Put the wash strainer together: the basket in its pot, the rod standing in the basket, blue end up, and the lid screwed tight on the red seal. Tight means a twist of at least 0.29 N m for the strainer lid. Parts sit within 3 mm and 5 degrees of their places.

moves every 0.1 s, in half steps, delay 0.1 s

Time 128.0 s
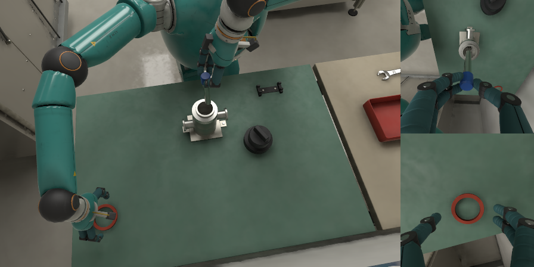C567 R425701269500600500487500401093t500444645i512555647m488555646e423626342 L503640344471596496515500401015t500517645i512486646m488485646e583595385

hold
hold
L502498502498500500500
hold
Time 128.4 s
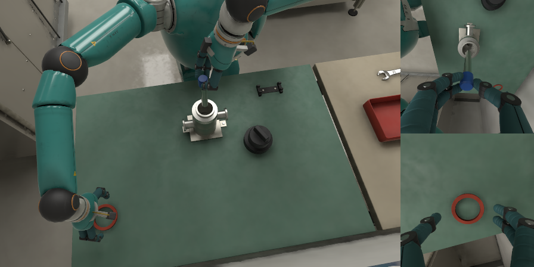C567 R425701269500600500487500401093t500444645i512555647m488555646e423626342 L502641343469595496515500401015t500517645i512486646m488485646e583596384

hold
L506512499502500504500
L511528495503500508500
L511552495503500508500
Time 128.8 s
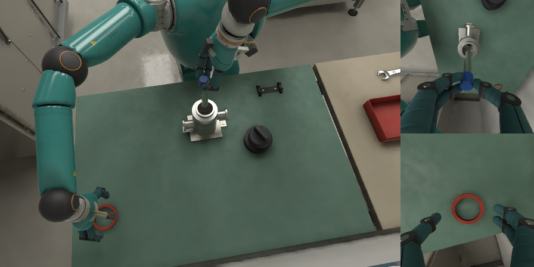C567 R425701269500600500487500401093t500444645i512555647m488555646e423626342 L503643343467594496515501401015t500517645i512486646m488485646e584597384

L504570498e519524488
L502574500
L500566502
L500554500
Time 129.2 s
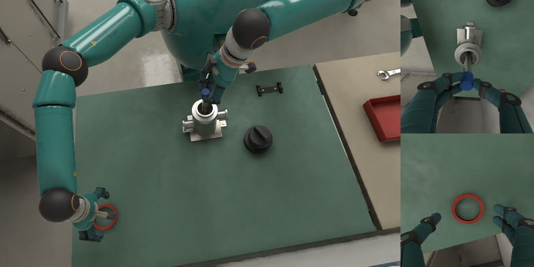C567 R425701269500600500487500401093t500444645i512555647m488555646e423626341 L504658343465594497515502401015t500517645i512486646m488485646e589602381

L500544500
L502542500
L500542500
L500536500
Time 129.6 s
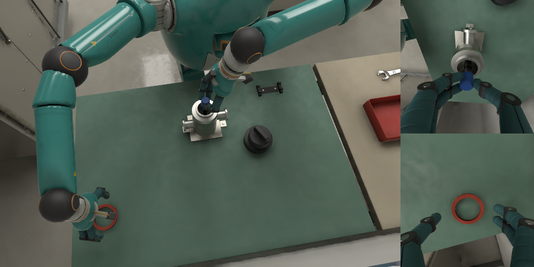C567 R425701269500600500487500401093t500444645i512555647m488555646e423626341 L504669343465594497515502401015t500517645i512486646m488485646e590607379

L500528500
L500516502
L500504502
hold
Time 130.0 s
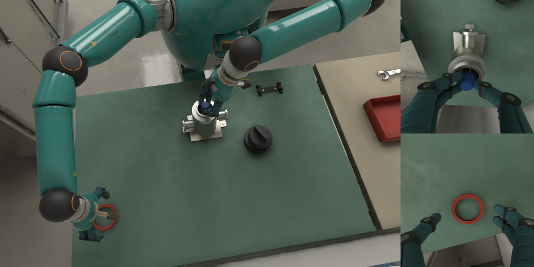C567 R425701269500600500487500401093t500444645i512555647m488555646e423626341 L503674343465594497515502401015t500517645i512486646m488485646e590609378

hold
Lt500488495i500510496m500510496
L500496500t500501500i500501500m500501500
Lt500501500i500499500m500499500
Lt500502500i500497500m500497500
Lt500502500i500496500m500496500
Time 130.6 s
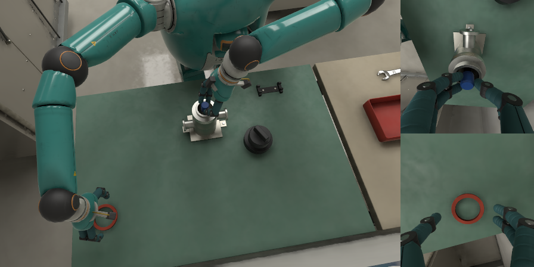C567 R425701269500600500487500401093t500444645i512555647m488555646e423626341 L503673343465594497515502401019t500520645i512484646m488484647e590609378

Lt500504500i500493500m500494500
hold
Lt500502500
R500502500t500504500i500497500m500496500 L502498500
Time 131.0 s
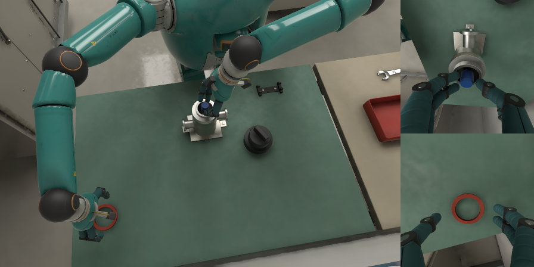C567 R425701269500600500487500401093t500444645i512555647m488555646e423626341 L503673343465594497515502401029t500524645i512478646m488478647e590609378

R498508500t500506500i500495500m500495500 L506488501
R496518500i500495500m500495500 L512474503500500498500
R496528500i500495500m500494500 L535462514501500492500
R496536498i500495500m500495500 L562454523501500488500
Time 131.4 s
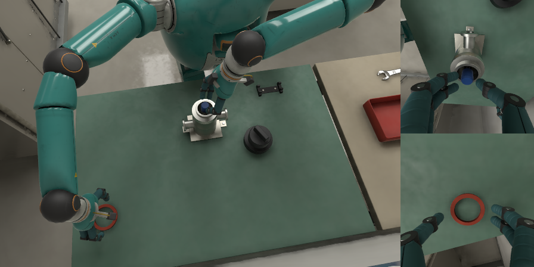C567 R424704269500600500487500401083t500449645i512550647m488550646e423626341 L506669344466594497515502401030t500524645i512477646m488477647e591608379

R498532498t500502500i500495500m500495500 L579456529501500488500
R500524500t500503500i500495500m500495500 L589466532501500488500
Rt500504500i500495500m500495500 L593472534501500488500
R500504502t500504500i500495500m500495500 L593476534504500486500e561478549
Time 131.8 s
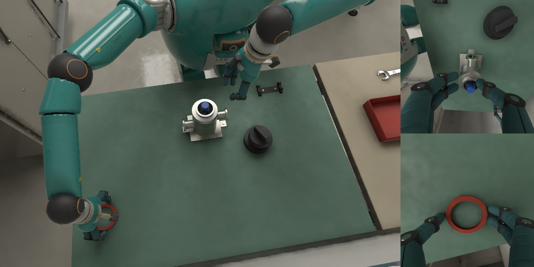C567 R424710269500600500487500401075t500452645i512545646m488544646e425629340 L524661350475597497515501401030t500524645i512477646m488477647e602601386

Rt500503500i500495500m500495500 L593482532504500486500e555480550
Rt500499500i500495500m500495500e504496498 L593484532502500486500
Ri500495500m500499500 L595486535502502486500
R500504502i500495500 L595490535502502486500
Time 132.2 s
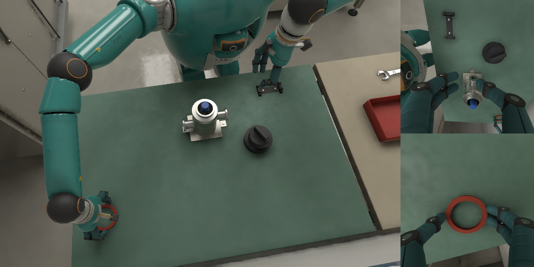C567 R424710269500600499487499401072t500453645i512542646m488542646e425629340 L545657358484599498515500401030t500524645i512477646m488477647e616597398

Ri500495500 L595496533502500486500
Rt500504500i500498500m500497500 L595498533504500486500
Rt500508500i500496500m500495500 L591504532503500488500
Rt500508500i500495500m500494500 L583512529501500488500e541508553
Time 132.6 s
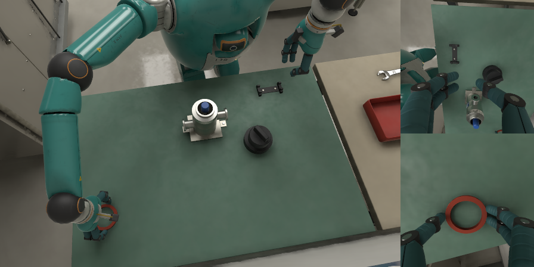C567 R424710268500600499487499401071t500453645i512541646m488542646e425628340 L566656366493600499515500401030t500524645i512477646m488477647e628598410

Rt500508500i500494500m500493500 L562518521501500490500
Ri500493500 L533520512501500494500
L514516504500500496500
hold
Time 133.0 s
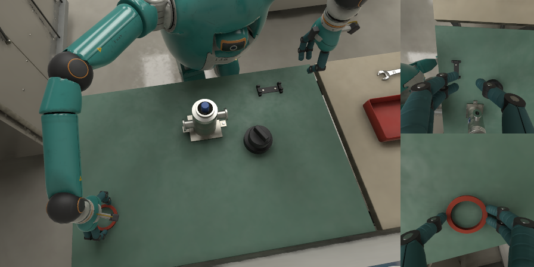C567 R424710269500600500487500401069t500454645i512541646m488542646e425628340 L578660370499600500515500401030t500524645i512477646m488477647e635601418

hold
L498500500
R500502502
R502492504502496500500
R505478507500490498500
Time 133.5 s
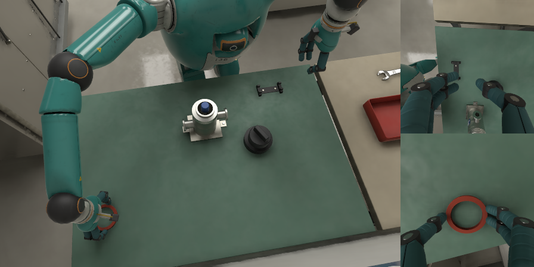C567 R424710269500600500487500401069t500454645i512540646m488541646e425628340 L578660370499600500515500401030t500524645i512477646m488477647e635601418

R518456518500482498500
R533438534500474498500
R545432545500468498500
R553436552498464498500
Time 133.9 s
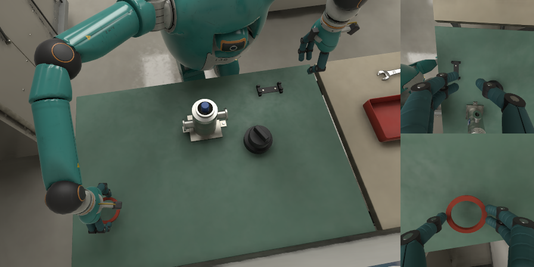C567 R429699274501600500503500400069t500454645i512540647m488541646e420623344 L578660370499600500515500401030t500524645i512477646m488477647e635601418

R558442557498464498500
R560446559500466498500
R562448561500464498500
R563452563500464498500
